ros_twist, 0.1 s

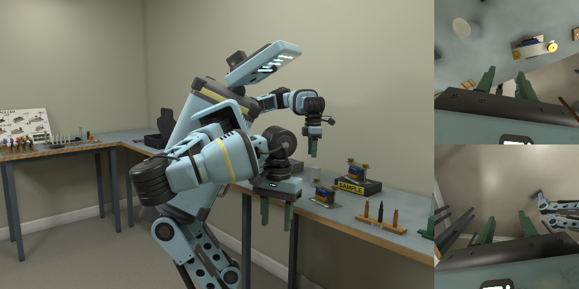R 228 -504 170, 0 0 -100, -88 47 0, 49. L 431 164 197, 1 0 -100, 7 -100 0, 48. Base. Camera 157 -1325 541, -9 97 -20, 100 9 -1

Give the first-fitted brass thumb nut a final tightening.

right_twist: {linear: {x: 0.000, y: 0.000, z: 0.000}, angular: {x: 0.00, y: 0.00, z: 0.00}}
right_gripper: {position: 0.049}
left_twist: {linear: {x: -0.135, y: 0.215, z: 0.041}, angular: {x: -0.02, y: 0.03, z: -0.05}}
left_gripper: {position: 0.048}
cmd_vel: {linear: {x: 0.000, y: 0.000}, angular: {z: 0.00}}
